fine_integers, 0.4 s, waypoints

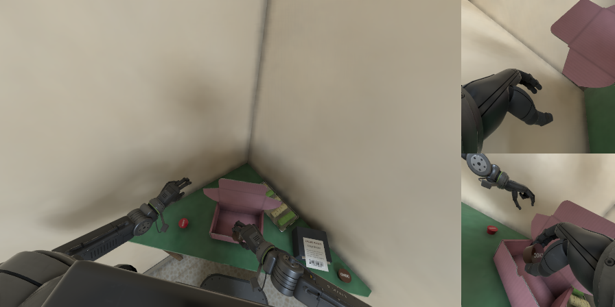R 294 18 150, 20 43 -88, 71 55 43, 36, tips 13 13 105, 20 61 105, 5 62 105, -8 34 50, -18 34 45. L 429 271 181, 74 -23 -63, -52 39 -76, 50, tips 13 -8 104, 20 -70 105, 6 -71 105, -8 -34 55, -18 -33 50. Base. Camera 129 16 770, 67 13 -73, 19 -98 0
29382,1790,14996,-12686,-27663,-7713,3584,1310,1322,10451,1995,6098,10515,534,6234,10507,-812,3447,4999,-1773,3391,4517,42919,27108,18144,-12062,20890,-8437,5004,1282,-777,10434,2014,-7007,10540,555,-7076,10531,-849,-3377,5513,-1762,-3261,4974,0,0,0

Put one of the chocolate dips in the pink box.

33766,254,13425,-9545,-32312,-2463,2191,1280,1861,10338,1958,5916,10507,525,5985,10461,-822,3464,4987,-1736,3391,4505,42964,27222,18098,-12146,20851,-8360,5025,1288,-786,10436,2010,-6979,10540,553,-7092,10534,-854,-3384,5510,-1743,-3265,4947,-1,-3,0
